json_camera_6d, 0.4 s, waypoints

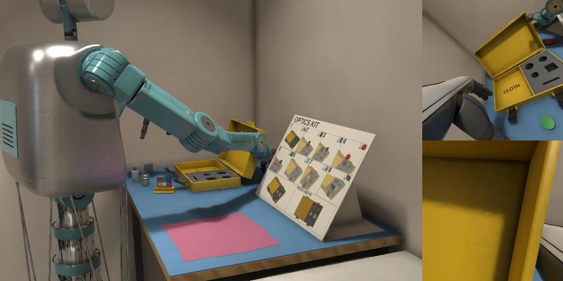R 224 113 1677, -7 67 74, 97 -12 21, 34, tips 15 23 125, 21 71 126, 4 72 126. L -207 -25 1698, 3 98 19, -79 14 -59, 96, tips 15 12 123, 21 -106 124, 4 -106 125. Base. Camera 480, -3 -98 -19
{"right": {"position": [0.224, 0.113, 1.677], "rotation": [-0.231, -0.730, 0.644, 0.970, -0.124, 0.208], "gripper": 0.034, "thumb": [0.015, 0.023, 0.125], "index": [0.021, 0.071, 0.126], "middle": [0.004, 0.072, 0.126]}, "left": {"position": [-0.207, -0.025, 1.698], "rotation": [0.607, 0.134, -0.783, -0.794, 0.141, -0.591], "gripper": 0.096, "thumb": [0.015, 0.012, 0.123], "index": [0.021, -0.106, 0.124], "middle": [0.004, -0.106, 0.125]}, "base": [0.000, 0.000, 0.000]}

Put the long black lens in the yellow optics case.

{"right": {"position": [0.225, 0.113, 1.677], "rotation": [-0.231, -0.730, 0.644, 0.970, -0.124, 0.207], "gripper": 0.014, "thumb": [0.017, 0.043, 0.119], "index": [0.020, 0.057, 0.122], "middle": [0.004, 0.064, 0.123]}, "left": {"position": [-0.207, -0.025, 1.698], "rotation": [0.607, 0.134, -0.783, -0.794, 0.141, -0.591], "gripper": 0.096, "thumb": [0.015, 0.012, 0.123], "index": [0.021, -0.106, 0.124], "middle": [0.004, -0.106, 0.125]}, "base": [0.000, 0.000, 0.000]}
